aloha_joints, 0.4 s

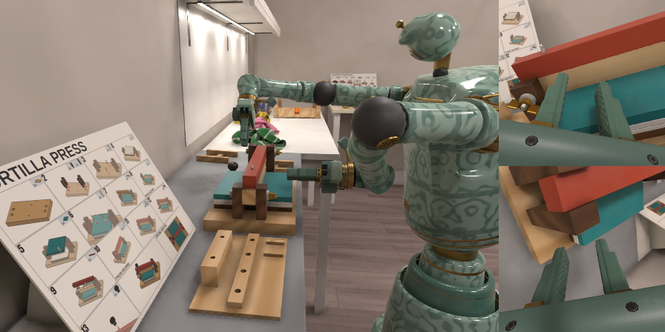R joints 107 13 -84 45 -84 90 3, 668 -17 154, -1 66 -75, -1 75 66, 30. L joints 116 38 -142 142 31 -135 -35, 512 195 112, 100 1 -2, 0 -86 -51, 30. Torso joints 227. Base. Camera 499 1072 397, 13 -95 -29, -99 -14 -1
[2.021, 0.659, -2.473, 2.486, 0.546, -2.356, -0.610, 0.28, 1.859, 0.220, -1.461, 0.783, -1.469, 1.577, 0.049, 0.28, 0.227, 0.000, 0.000, 0.000]

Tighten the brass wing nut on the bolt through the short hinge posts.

[1.766, 1.165, -2.271, 2.450, -0.141, -1.725, -0.298, 0.28, 1.858, 0.221, -1.461, 0.784, -1.469, 1.577, 0.048, 0.28, 0.227, 0.000, 0.000, 0.000]
